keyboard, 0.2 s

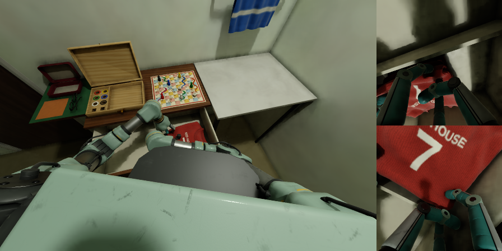R -92 696 238, 15 98 13, 25 9 -96, 33, tips 0 28 102, 19 11 146, -20 11 147. L -129 696 385, 17 98 4, -40 3 91, 33, tips 0 -29 102, 20 -11 147, -19 -11 147. Base. Head 8 58. Camera 768, 0 85 53, 100 0 0

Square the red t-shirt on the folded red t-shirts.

R> a1 r8 L> a2 r7
